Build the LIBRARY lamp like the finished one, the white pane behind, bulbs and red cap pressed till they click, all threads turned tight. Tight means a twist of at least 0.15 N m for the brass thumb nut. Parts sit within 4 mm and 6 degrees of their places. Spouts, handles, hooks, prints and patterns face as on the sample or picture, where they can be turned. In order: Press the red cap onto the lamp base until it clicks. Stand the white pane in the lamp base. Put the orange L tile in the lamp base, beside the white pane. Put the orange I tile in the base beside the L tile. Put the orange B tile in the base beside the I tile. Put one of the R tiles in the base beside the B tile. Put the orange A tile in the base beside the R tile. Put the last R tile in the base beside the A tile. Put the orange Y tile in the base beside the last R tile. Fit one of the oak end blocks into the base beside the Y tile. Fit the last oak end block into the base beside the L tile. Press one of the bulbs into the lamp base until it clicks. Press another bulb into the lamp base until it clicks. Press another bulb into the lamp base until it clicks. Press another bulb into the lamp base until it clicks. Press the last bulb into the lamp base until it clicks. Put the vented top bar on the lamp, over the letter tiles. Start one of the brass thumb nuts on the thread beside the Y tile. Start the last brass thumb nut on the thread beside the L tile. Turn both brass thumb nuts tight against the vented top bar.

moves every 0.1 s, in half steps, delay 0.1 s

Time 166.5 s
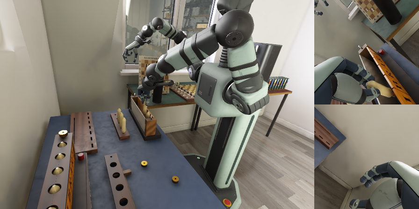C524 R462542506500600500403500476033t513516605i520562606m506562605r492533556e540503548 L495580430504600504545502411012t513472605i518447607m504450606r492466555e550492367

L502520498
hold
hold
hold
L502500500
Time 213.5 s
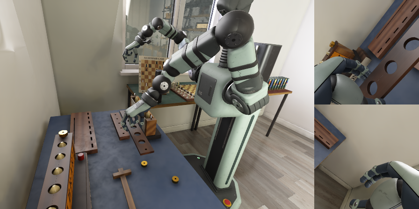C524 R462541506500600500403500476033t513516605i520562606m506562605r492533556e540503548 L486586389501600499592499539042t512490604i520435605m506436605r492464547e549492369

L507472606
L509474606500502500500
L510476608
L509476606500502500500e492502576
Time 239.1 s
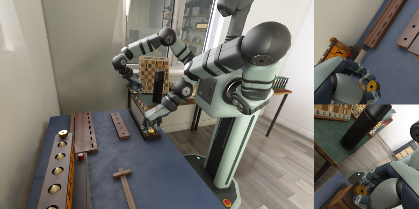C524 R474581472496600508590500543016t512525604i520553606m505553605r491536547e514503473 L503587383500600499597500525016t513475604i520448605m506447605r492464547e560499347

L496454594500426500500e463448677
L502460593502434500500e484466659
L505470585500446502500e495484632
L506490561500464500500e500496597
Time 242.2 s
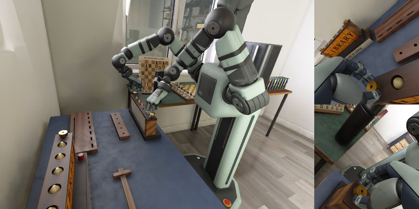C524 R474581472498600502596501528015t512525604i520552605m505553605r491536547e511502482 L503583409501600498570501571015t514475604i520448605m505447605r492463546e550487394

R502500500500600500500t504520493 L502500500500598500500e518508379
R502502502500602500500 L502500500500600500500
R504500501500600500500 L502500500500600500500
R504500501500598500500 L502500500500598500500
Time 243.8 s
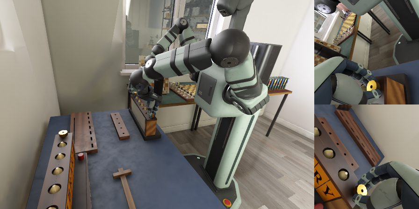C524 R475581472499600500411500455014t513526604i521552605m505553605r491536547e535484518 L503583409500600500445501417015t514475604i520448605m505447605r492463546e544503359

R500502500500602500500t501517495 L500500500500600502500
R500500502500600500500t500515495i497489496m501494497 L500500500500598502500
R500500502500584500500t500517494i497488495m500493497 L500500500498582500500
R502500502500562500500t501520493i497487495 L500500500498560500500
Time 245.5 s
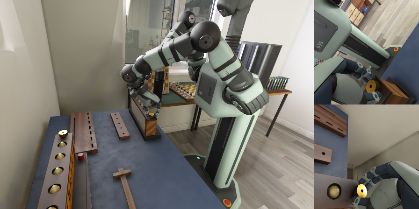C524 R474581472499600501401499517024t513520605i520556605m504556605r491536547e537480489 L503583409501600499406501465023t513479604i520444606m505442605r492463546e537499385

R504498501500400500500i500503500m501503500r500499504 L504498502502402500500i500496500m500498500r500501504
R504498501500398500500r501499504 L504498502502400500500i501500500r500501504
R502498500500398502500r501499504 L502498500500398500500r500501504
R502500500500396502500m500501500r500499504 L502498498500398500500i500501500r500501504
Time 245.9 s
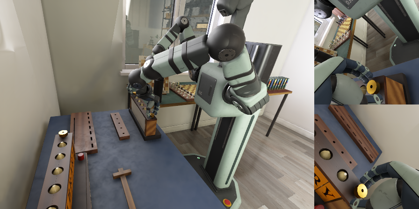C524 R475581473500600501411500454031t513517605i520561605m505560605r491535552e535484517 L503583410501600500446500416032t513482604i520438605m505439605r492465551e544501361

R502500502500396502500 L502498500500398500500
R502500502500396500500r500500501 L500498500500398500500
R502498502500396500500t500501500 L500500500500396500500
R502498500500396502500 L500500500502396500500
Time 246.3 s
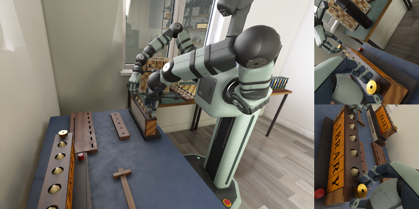C524 R475582473499600500478500403032t513517605i520561605m505561605r492534555e530493528 L503583410501600499529498404031t512483604i520439605m505439605r492466555e556501347

R502500500500396502500 L500498500502398502500
R502500500502398500500 L500498502500400502500e503464541
R502500500502402500500 L500498502500400500500
R504500501500402500500 L500498502500400500500
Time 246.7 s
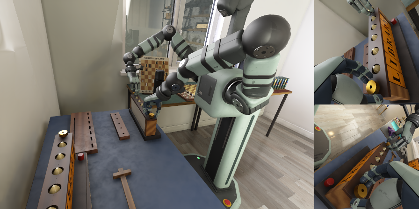C524 R474581473498600500543501410031t513518605i520561605m505561605r492534555e518498519 L503583410501600499582499442031t512483604i520439605m505439605r492466555e561496350

R504498502500402498500 L500498500500402500500e467456617
R502498502500402500500 L502498502500400500500
R502500498500400500500 L502500500502398500500e471482633
R502500498502398500500 L500498500500396502500
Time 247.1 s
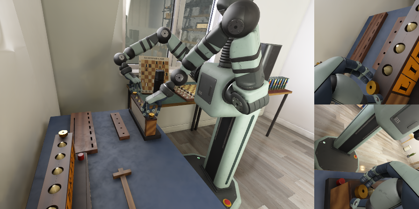C524 R474581473499600499596501472031t513518605i520561605m505561605r492534555e510501503 L503583409502600498598498522031t512483604i520439605m505439605r492466555e556486374

R502498498502398500500 L500498500500396502500
R502498498500414500500 L502498498502412502500
R502498498500436500500 L502500498502434500500
R502498498500462500500 L502500498500460500500
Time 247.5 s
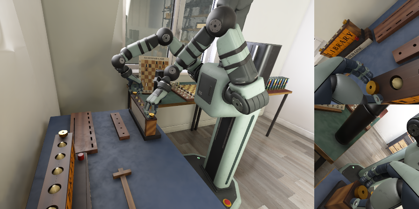C524 R474582473499600500594501534031t513518605i520561605m505561605r492534555e511503481 L503583409501600499566500575031t512483604i520439605m505439605r492466555e551486397

R502498498500484500500 L502500500500484500500
hold
hold
Rt500501500i500499500
R502500500500502502500t500504500i500495500m500496500 L502500498500502500500t500496500i500504500m500504500
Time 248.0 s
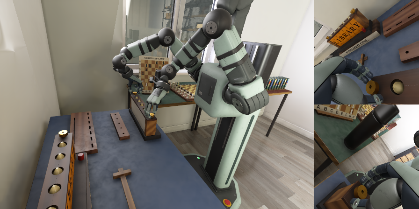C524 R474581472499600500587501550031t513518605i520561605m505561605r492534555e513503474 L503583409501600499551500586031t512483604i520439605m505439605r492466555e549488401

Rt500508500i500495500m500492500 Lt500493500i500507500m500507500
R502498500500504500500t499505500i500494500m500490500 L502498498500504500500t500490500i500510500m500510500
Rt499504500i500494500m500495500 Lt500496499i500502499m500502499
R502500500500506500500t500500499i500498500m500499500 L502498500500506500500t501490497i499504499m500504498r500500498
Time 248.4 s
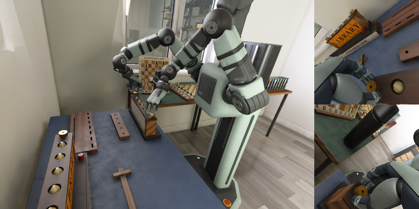C524 R474581472499600500588501548019t513523605i520555606m505554606r492534555e513503475 L503583409501600499553500585018t513477605i520446605m505445606r492466555e550488401

R502500500500520500500t501508498i499497499m500496498r500500499 L502500500500520500500t502483494i499506497m500507496
R502500500500538500500t502516495i499494497m500492496r500500497 L502498500500538502500i499507498r500500497
R502500500500566500500t502521493i499492497m499490495 L500498500500566502500t501487496e513488443
R504498501500590500500t502519493 L500498500500590500500t500488497i499504499m500507498r500500498
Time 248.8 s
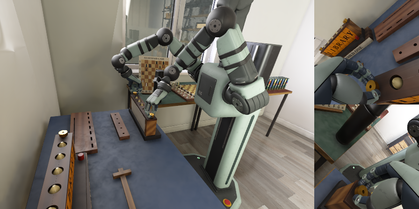C524 R474582472499600500596501529015t513525604i520552605m506554605r492534554e511503481 L503583409501600499570500572015t514474604i520447604m505445604r492466553e551486398

R504498499500602500500t501516494i499494498m499490496r500500498 L502498500500600500500t500487496i499504499r500500498
R504498499500602500500t501513496i499496499m500492497r500500498 L502498500500602500500t500484495i499505499m499507498r500500498
R502498498500600500500r500500498 L502498498502600500500t500482494m499508497r500500498
R502498498500598500500r500500498 L502498498502600500500t500486496i500504499m500506498r500500498e518556347
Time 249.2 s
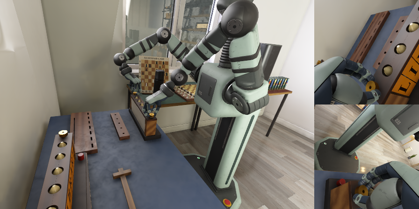C524 R475582473499600500590501456015t513526604i520552605m505554605r492534551e510502502 L503583410502600499600498506015t514475604i519448604m505446605r492466550e556485376

R502498498500598500500i499495498r500500498 L500498498500600502500t500484495i500505498m500507497r500500498
R500498498500598500500 L500498498500598502500t500482493i499506498m500509496r500499498
R500498500500598500500t500513496r500501498e548480563 L500498498500600500500
R500498500500600502500 L500498500500602500500
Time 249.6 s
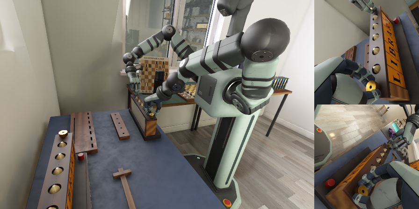C524 R475582473499600500545501411015t514526604i520552605m505554605r492534549e518498518 L503583410501600499584499445015t514475604i520448604m505446605r492466548e560498348

R500498500500602502500t499514496i499494499m500491497 L500498500500604500500r499499499
R500498500500602500500t500516495i499493498m500490496r500501499 L500498500500606500500
R498498500500602500500t500518494i499492498m500489496 L498498500500604500500t498482494
R498498500500604500500t501519493i499492497m500488495r500501499 L498498500500604500500
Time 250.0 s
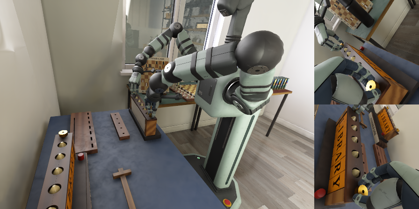C524 R475582472500600501463500407014t513526604i520552605m505554605r492535547e529492527 L503583409500600500513500401015t515474604i519448605m505446604r491464547e556504344

R498498502500604500500 L500498500498604500500
R498498502500602500500t500518493 L500498502498604500500t496483494i499507498
R500498502500602502500e512462393 L500498502498602500500
R500498502502600502500 L500498502498602500500
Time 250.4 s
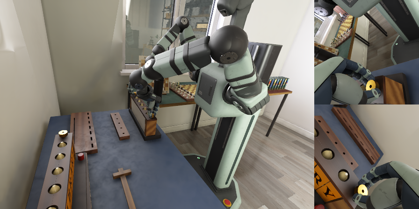C524 R475582472500600500409500459014t514526604i520552605m506554605r492536547e535484517 L503583409500600500441500419015t514473604i519447605m505446605r491464547e545502359

R500498502500600500500 L500498502498602500500
R499498504500602500500 L501498504498602500500
R499498504500590500500 L501498504496588499500
R499498504500570500500 L501498504496568499500
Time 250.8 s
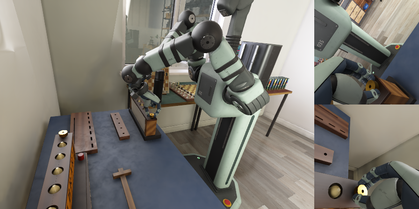C524 R474582472499600501405499530014t514526604i520552605m506554605r492536547e538480489 L503583409500600501402501479015t513473604i519447605m505445605r491464547e538498383

R501498504500542500500 L501498504496540499500t498484494
L503498504498516500500t498485494
L504498502498504500500t498484494
hold
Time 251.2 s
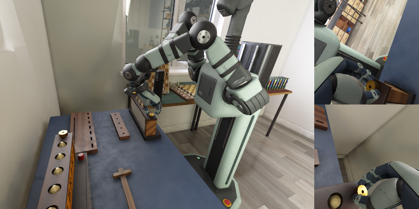C524 R474582472498600500415498553014t514525604i520551604m506553605r492536547e538482479 L503583409501600501400501504015t513473604i519447605m505445605r491464547e538497396

Rt500518494i499494498m499490496 Lt498485494i500506498
Rt500508498i499497499m499496498 Lt499493498i500503499m500504499
R502498502500498498500t500499500i500501500m500501500 L503498504498498500500t501500500i499500500m500500501
L504498502498496500500t500501500i499499500m500499500
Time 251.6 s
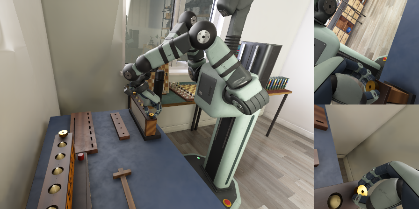C524 R474582472498600501415498553016t514524604i520551605m506553605r492536547e538482479 L503583409501600500400501504016t512474604i520448605m505445605r491464547e538497397

R502498502498496498500i500501500 L502498502500496500500i500499500
R504500501498484500500t499500500i500501500m500501500 L502500502500484500500t499500500i500499500m500499499
R504500501500466500500t499499500i500502500m500502500 L502500502500466500500t499501500i500498500m500498500
R502500500500440498500t499495500i500506500m500506500r500499501 L502498500500440500500t500506500i500494500m500495500r500501501
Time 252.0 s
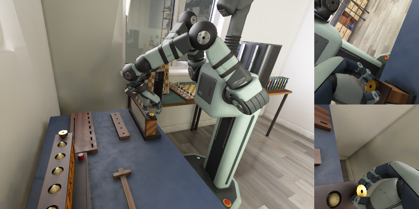C524 R474581472498600500411498545019t514522604i520554605m506555605r492536547e538481481 L503583409501600500400501495020t513476604i520445605m505443605r491464547e538498394

R502500500500414498500t498494500i500507500m500506500r500499504 L502498500500416500500t500507500i500493500r500501504
R502498500500402500500t499496500m499504500r500498505 L502500500500402500500t500505500i500495500m500498500e516510389
R504498501500402502500r500498505 L504500501500400500500t500502500i500498500r501501505
R504498501500400502500r500499505 L504498502500400500500r501501505
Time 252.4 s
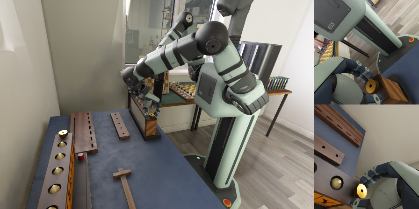C524 R474581472499600501401499485031t513517605i520560605m506561605r492534551e537480500 L503583409501600500422500437031t512482604i520439605m505439605r491465550e539499375

R502500502500398500500 L502496500500400500500
R500498502500396500500 L502498500500398500500
R502498500500396502500 L502498500500398500500r500500501
R502500500500396502500t500501500r500500501 L502498500502398500500
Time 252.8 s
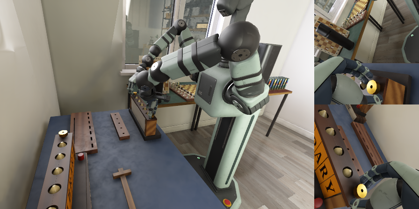C524 R474582473499600500438500421031t513517605i520561605m505561605r492534555e534488524 L503583410501600499486499401031t512483604i520439605m505439605r492466555e549500356

R502500500502396502500 L500498500502398502500
R502500502502396500500 L500500500500398500500e537492481
R502498500500396500500 L500498500500396500500
R502498500500398500500 L500498500500396500500
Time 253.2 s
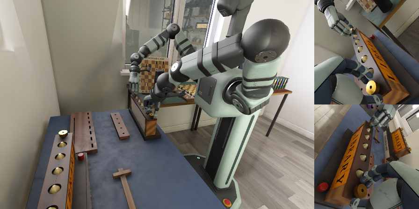C524 R474582473499600501511501401031t513518605i520561605m505561605r492534556e525495525 L503583410501600499558499419031t512483604i520439605m505439605r492466555e560498348

R504500502500398500500 L500498502500398502500e491452569
R504500501500398500500 L500498502500398502500e475458585
R502500500500400500500 L500498502500400500500e466464605
R502500500502402500500 L500498500502400500500
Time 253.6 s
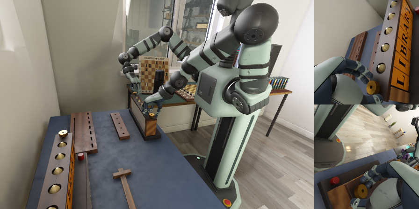C524 R474582473498600500577501436030t513518605i520561605m505561605r492534556e514500512 L503583409501600498598499482031t512483604i520439605m505439605r492466555e559489360

R502498500502400500500 L500498500502398500500
R504498499500398500500 L502498500500396500500
R502498498500398500500 L502500500500396502500
R502498498502410500500 L502500498500408502500
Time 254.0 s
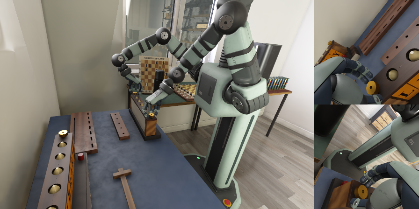C524 R474582473499600500600501497030t513518605i520561605m505561605r492534556e509502493 L503583409502600499589499546031t512483604i520439605m505439605r492466555e555484388

R502498498502430500500 L502500498500428500500
R502498498500456500500 L502500500500454500500
R502498500500482500500 L502498500500480500500
hold
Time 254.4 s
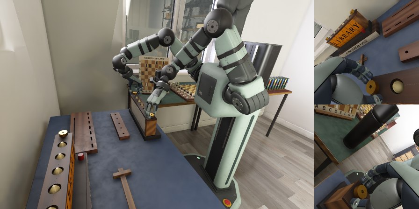C524 R474582472499600500587501549030t513518605i520561605m505561605r492534556e512503475 L503583409501600499552500585031t512483604i520439605m505439605r492466555e551487402

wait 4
R502500498
hold
hold
hold
Rt500504500i500498501m500496500 Lt500497500i500503500m500503500
R504498499500502500500t500507500i500494501m500493500 L502500498500502500500t500494500i500506500m500506500
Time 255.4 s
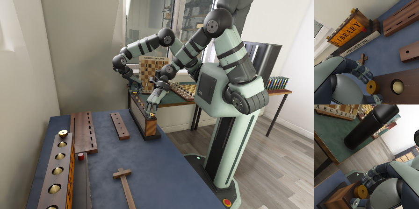C524 R474582472499600500587501550030t513518605i520561605m505561605r492534556e512503474 L503583409502600499551500586031t512483604i520439605m505439605r492466555e551487403

Rt500505500i500491500m500495500 L500500498500504500500t500491500i500509500m500509500
R502498500500504500500t499504500i500494500m500495500 Lt500496500i500504500m500504500e493504491
Rt499500500i500499500m500499500 L502498500500502500500t500502500i500504500m500502500
R502500500500506500500t500507498i499498499m500497499r500500499 L502500500500506500500t501497499i500501500m500502499
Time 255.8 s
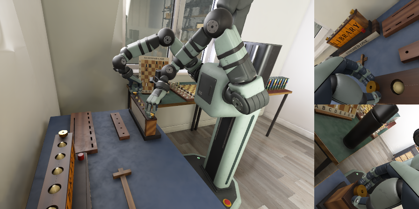C524 R474582472499600500587501549020t513522605i520554606m505555605r492534556e512503475 L502583409502600499552500585019t512477604i520446605m505446605r492466555e550487402

R502500500500520500500t502515495i499493497m500494497r500500498 L502500500500520502500t501488497i499505499m500506498r500500499
R504500501500538502500t502521493i498490497m500490496r500500497 L502498500500538502500t502481494i499508497m500509496r500500497
R504498501500566502500 L502498500500566500500t502480493i499509497m500510496
R504498501500590500500t502513496i499494498m499493497r500500498 L502498500502590500500i499509497m500511496
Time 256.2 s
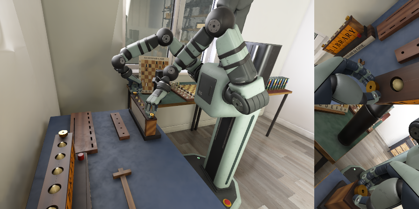C524 R474582472499600500594501534015t513525604i520552605m506554605r492534554e511503480 L503583409501600498565501576016t513476604i520447605m505447605r492466554e551486399

R502498498498600500500r500500498 L502498500502602500500t501481493m500510496r500500498
R502498498500602500500r500500498 L502498500500604500500t501483495i498507498r500500498e516512363
R502498498500600500500r500500498 L502498500500600500500t501481493i498508497r500500498
R502498498500598500500r500500498 L502498500500598500500t501484495i499507498m500509497r500500498
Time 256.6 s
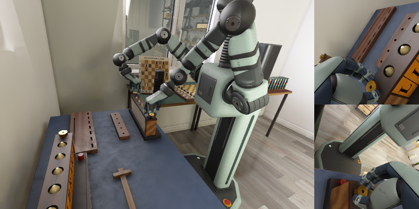C524 R475582472499600500596501473015t513525604i520552605m505553605r492534551e510502502 L503583409502600499597499524015t513475604i520448605m505447605r492466551e556485376

R502498498500598500500t501513496r500500498e538482580 L502498500500598502500t501487496i499505498m500507497r500500498
R502498500500598500500r500501498 L502498498500600502500r500499498
R502498500500598502500 L502498498500602500500
R502498500500600502500r500501499 L502498500500604500500t500485496i499506498
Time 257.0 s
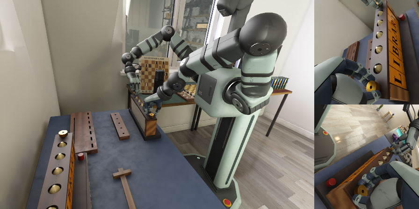C524 R475582472499600501553501415015t513525604i520552605m505553605r492534549e518498519 L503583410501600499588499453016t513476604i520448605m505447605r492466549e560496349

R500498500500602500500t501516495i499493498m500492497r500501499 L502498500500604502500t499483495i499508498m500508497r499499499e476534485
R500498500500604500500t502518494i499492498 L500498498500604502500t500481493m500509496
R500498500500604502500t502519493m500490496r500501499 L500498498500604500500t500480493i499509497
R500498500500602502500i498491497 L500500500500604500500t499481493m500510496r500499499
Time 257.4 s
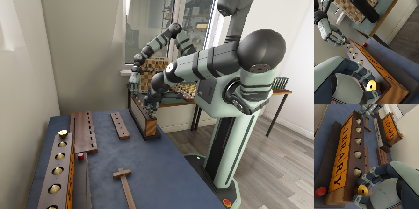C524 R475582473500600501480501402015t513525604i520552605m505553605r492535548e529493527 L503583410501600499531499405015t514475604i520448605m505447605r491465547e556503345

R500498500500602500500 L500500500500602502500
R500498500500604500500 L502500500498602502500
R500498500500602500500e507464398 L502498500498602500500
R500498500500600500500e498478393 L500498500498600500500
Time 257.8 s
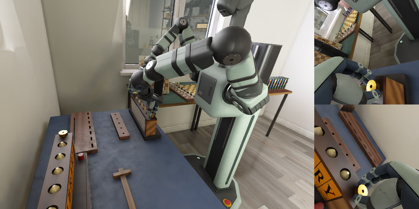C524 R475582472499600501412500452015t513526604i520552605m505554605r492536547e535484517 L503583409500600500448501414015t513475604i521448605m505447605r491464546e545502359

R500498502500600500500t502517494 L500500500498600502500t499486496i498507498m499509496
R500498502500602502500t501512496i499494498m500493497 L502498502498600502500
R500498502500590502500t501513496 L502498502498586500500t500485495m500510496
R502498502500568502500t501514496m499492497 L500498500500566500500t500482493i498509497m500511495
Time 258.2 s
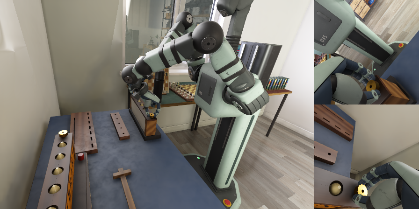C524 R474582472499600501403499523015t513525604i520552605m505553605r492536547e536481492 L503583409501600500404501472015t513475604i520447605m505447605r491464546e538499384

R502498502500540500500t501513496m499493497 L502498500500540500500t500482494
R502498502500516500500t501514496 L502498500498516502500t500483494
Rt501516495i499493498m500492497 Lt499487496i499507498m500509496
Rt501518493i499492497m500491496 Lt499488496
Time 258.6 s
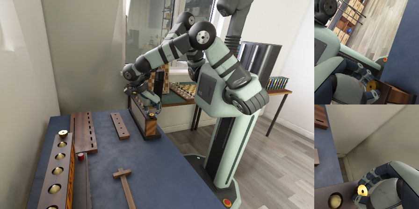C524 R474582472499600501416499554015t513525604i520552605m505553605r492536547e535482482 L503583409502600500400502505015t513474604i520447605m505447605r491464546e538498397

Rt501518494 Lt499489497i499506498m500507497
Rt500508498i499496499m500496499 Lt500495499i499503499m500503499
R502498502500498500500t500499500i499500500m499500500 Lt501500500i499500500m499500500
R502498502500496500500i500501500m500501500 L502498500500498500500t501500500i500499500m500499500
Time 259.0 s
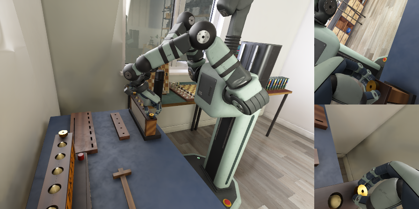C524 R474582472499600501416498554015t513525604i520552605m505553605r492536547e535482481 L503583409501600499400501505016t512475604i520447605m505446605r491464546e538498397

R502498500498496500500t500499500i500501500 L502500500500496500500t500500499
R504498501498484500500i500501500m500501500 L502500500500484500500t500501500i500499500m501499500
R504498501500466500500t500499500i500502500m500502500 L502500500500466500500t500502500i500498500m500498500
R502498498500440500500t499495500i500507500m500506500r500499501 L502500500500440500500t500506500i500494500m500494500r500501501
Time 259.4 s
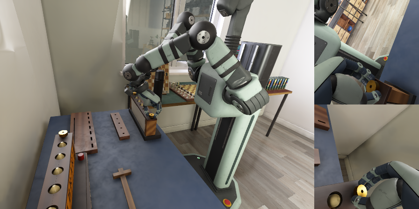C524 R474582472499600500413499549020t514522604i520554605m505555605r492536547e536482483 L503583409501600499400501499019t513477604i520445605m505445606r491464546e538498395

R502500498500414500500t499494500i500508500r500499504 L502500500500416500500i500494500r500501504
R502500500500402500500t499496500i500505500r500499505 L504498501500402500500i500496500r500501504e516508389
R502498502500402500500m500502500r500499505 L504498501500400500500t500501500m501499500r500501504
R504498502500400500500r500499504 L502498502502400500500r500501504
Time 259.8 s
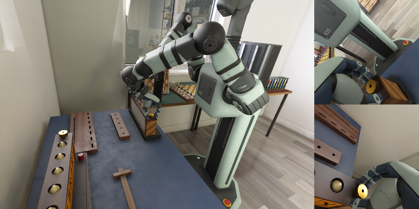C524 R475582472499600501400499503030t513518604i520561605m505560605r492535549e536481503 L503583409501600499411501454030t513482604i520440605m505439606r491465549e539499375

R502498500500398502500r500499503 L502498500500400500500r500501504
R502498500500396502500t500501500r500500502 L502498500500398500500r500501504
R502500500500396502500 L502498500500398502500
R502500500502396502500r500500501 L502498500500398500500
